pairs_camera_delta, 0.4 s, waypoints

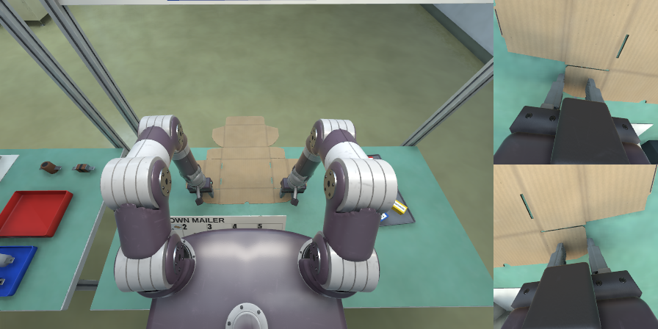R 186 139 932, -9 52 85, 100 4 9, 43. L -187 140 932, 10 53 84, 99 -7 -8, 43. Base. Head 0 58. Camera 880, 0 -53 -85

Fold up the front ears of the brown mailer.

R: position x=-5 y=+23 z=-14 rotation rx=-0.3 ry=-0.9 rz=+1.3 grip=-3 | L: position x=+4 y=+23 z=-13 rotation rx=-0.3 ry=+1.7 rz=-0.1 grip=-3 | base forward=+0 left=+0 turn_left=+0.0 | head pan=+0.0 tilt=-0.1
